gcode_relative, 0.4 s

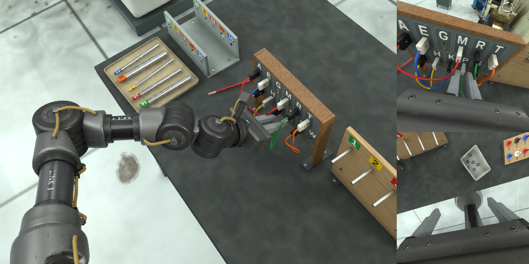R 457 11 392, 0 0 -100, 0 -100 0, 110. L 598 486 154, 83 5 -55, 7 -100 0, 16. Base. Camera 271 56 1037, 15 49 -86, 87 -48 -12

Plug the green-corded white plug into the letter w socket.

T2 G91 G1 X19.9 Y0.3 Z-18.4
